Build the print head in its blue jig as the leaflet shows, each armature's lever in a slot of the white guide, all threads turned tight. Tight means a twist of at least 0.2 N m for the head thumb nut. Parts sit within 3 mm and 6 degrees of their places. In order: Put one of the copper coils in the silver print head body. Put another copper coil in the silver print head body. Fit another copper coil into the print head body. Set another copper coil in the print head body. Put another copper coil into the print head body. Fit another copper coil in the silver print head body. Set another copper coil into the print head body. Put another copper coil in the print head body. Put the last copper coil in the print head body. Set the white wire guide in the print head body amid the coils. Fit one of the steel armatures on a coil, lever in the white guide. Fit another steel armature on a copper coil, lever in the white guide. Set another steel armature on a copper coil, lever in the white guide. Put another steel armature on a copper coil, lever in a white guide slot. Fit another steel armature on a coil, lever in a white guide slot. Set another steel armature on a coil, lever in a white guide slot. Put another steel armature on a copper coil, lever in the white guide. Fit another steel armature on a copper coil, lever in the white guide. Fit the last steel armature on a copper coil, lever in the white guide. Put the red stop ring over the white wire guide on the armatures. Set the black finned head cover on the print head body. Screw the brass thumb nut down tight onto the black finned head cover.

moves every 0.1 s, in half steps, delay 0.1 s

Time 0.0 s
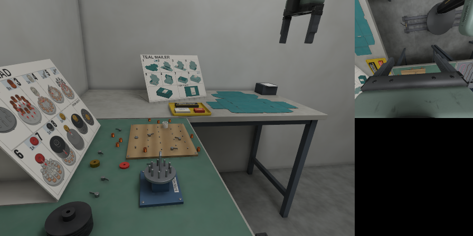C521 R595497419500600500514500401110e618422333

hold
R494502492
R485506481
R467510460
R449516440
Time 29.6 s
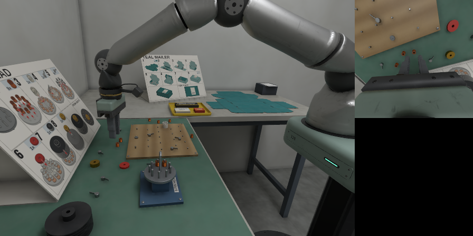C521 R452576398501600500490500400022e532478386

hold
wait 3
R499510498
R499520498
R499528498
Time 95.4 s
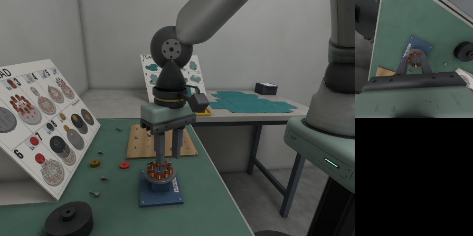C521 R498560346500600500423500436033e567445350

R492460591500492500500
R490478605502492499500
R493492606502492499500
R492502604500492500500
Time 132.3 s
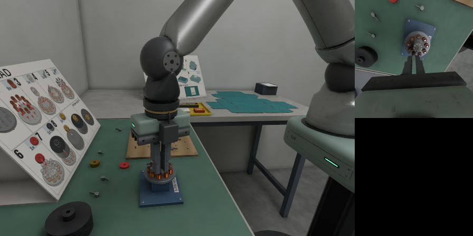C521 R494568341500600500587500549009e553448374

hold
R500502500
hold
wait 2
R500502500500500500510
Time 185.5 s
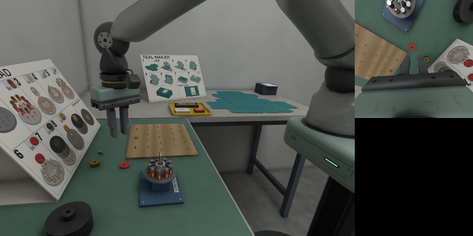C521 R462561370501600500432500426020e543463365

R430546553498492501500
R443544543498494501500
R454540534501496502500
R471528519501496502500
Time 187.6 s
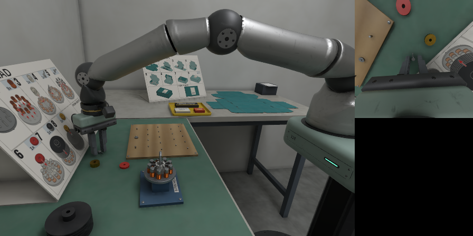C521 R443584384500600500438500421009e527494377

hold
R500500500500500500497
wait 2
R504482498
R512464492500502500500
R539454478500512500500
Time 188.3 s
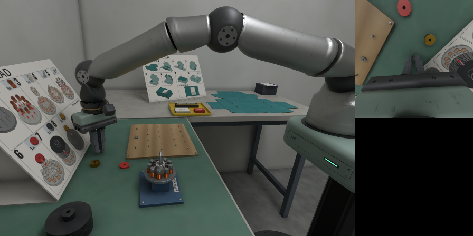C521 R443581384500600499438500422009e528493377

R567452464500524500500e543400448
R582452453500528500500
R589460449500530500500
R591468449502532499500
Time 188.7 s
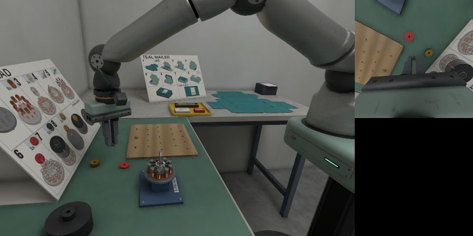C521 R458571375500600499425499434009e537473368

R592472446501532497500
R592476446499530498500
R590482447499530498500
R579490452501526497500
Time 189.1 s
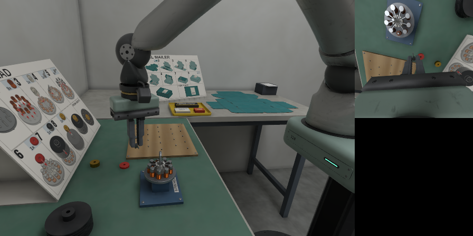C521 R479565364499600499411499454009e551456358

R562500457502520499500
R540506471500512500500
R521510484499506498500
R506508493
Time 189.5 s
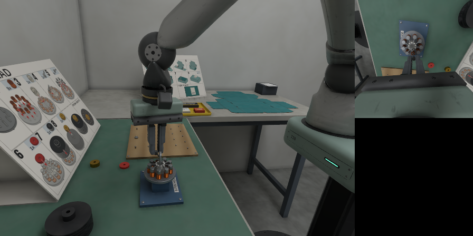C521 R491565355500600500406500466009e561449352

R502504495
hold
hold
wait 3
R500504500
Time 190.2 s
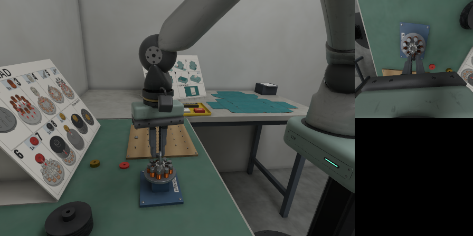C521 R491566355500600499406500466009e561450351

R500506500500498500500
R500506500
R500506500
R500506500
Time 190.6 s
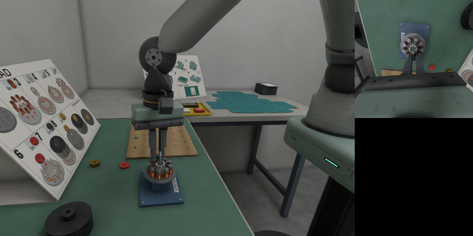C521 R491567355500600499406500465009e560450351

R500506500
hold
hold
hold
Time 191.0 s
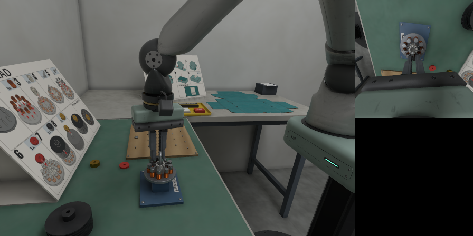C521 R491568355501600499406500466009e560451351

hold
R500500500501500502506
hold
R500500500500500500500
hold
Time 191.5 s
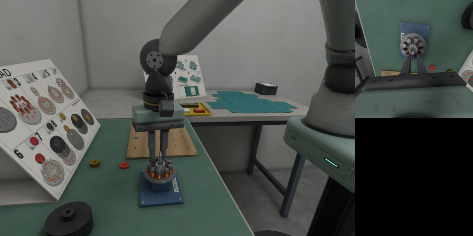C521 R491568355500600500406500466015e560450351

hold
hold
R500486500
R500474500500496500535
R497476499500486500500
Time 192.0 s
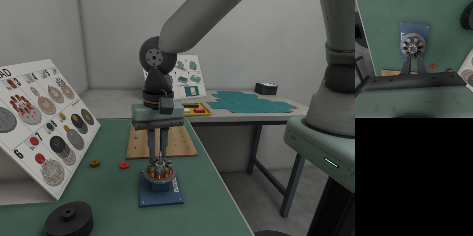C521 R491566355500600500406500465016e560450351

R494482496500476500500
R494484496500468500500
R497484497500466500500
R496484495500468500500
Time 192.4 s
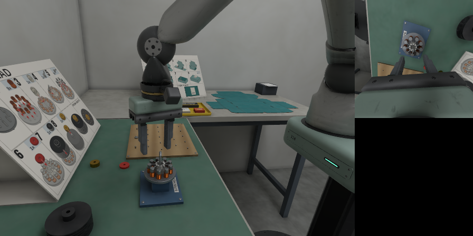C521 R490562354500600500415500447050e562448353

R493486494500468500500
R494486496500468500500
R494488496500468500500
R497490497500474500500
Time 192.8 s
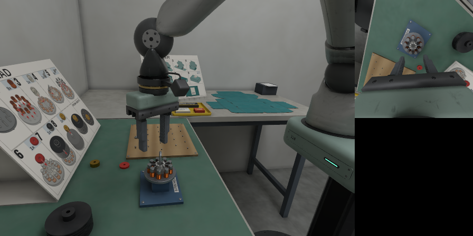C521 R489559353500600500431500428050e562446355

R497494497500480500500
R497496499500486500500
R497498499500492500500
R499500498500496500500
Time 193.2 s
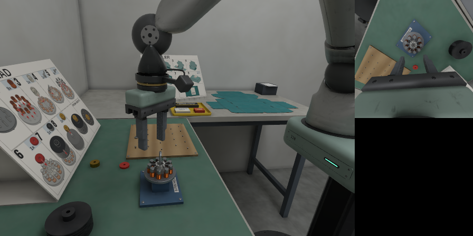C521 R488557352500600500442500419050e562446357

R500500500
hold
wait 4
R490508507500502500488
R475516518500506500500
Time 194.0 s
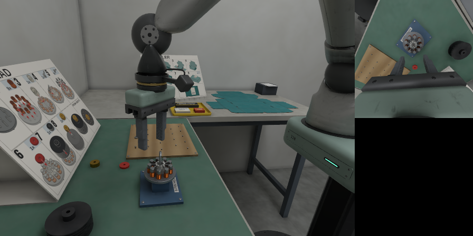C521 R488557352500600500443500418050e562446357

R457530532500510500500
R443540543500514500500
R434548549500516500500
R436552548500514500500
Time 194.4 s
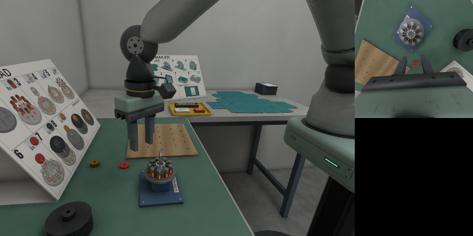C521 R479563359500600500437500423038e554453359

R447550539500512500500
R460544529500510500500
R479532516
R492520506499502503500
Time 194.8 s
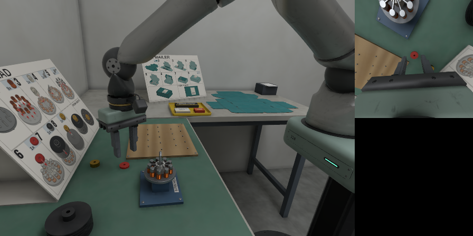C521 R468574368501600500430501429038e542466362

R496510502
R499506503
hold
hold
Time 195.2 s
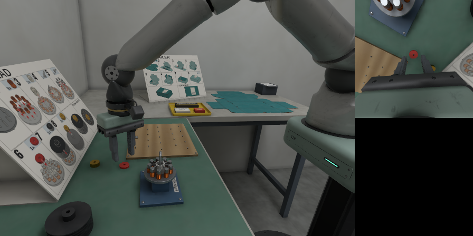C521 R466577369500600499429499430038e541468363

hold
R500508500
R500520500
R500528500
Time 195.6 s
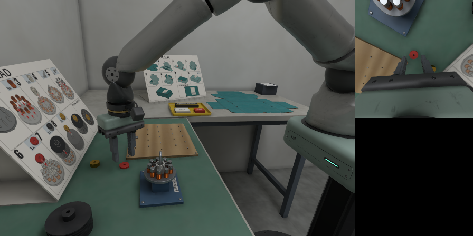C521 R466579369500600499429499430038e541468363

R500530500
R500522500
R500514500
R500506500
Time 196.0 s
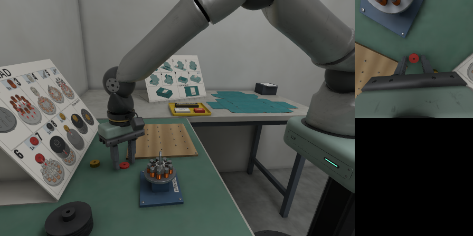C521 R466584369500600499429500430038e539471363

hold
R500500500500500500484
hold
hold
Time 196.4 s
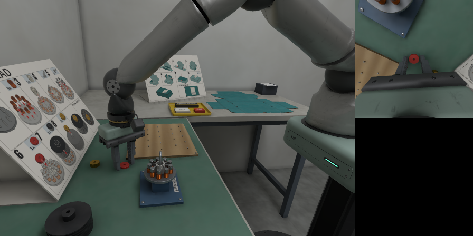C521 R466585369500600499429500430027e539472363

hold
hold
R500500500500500500494
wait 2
R502484499500500500505
R506464495
R523442483500496500500
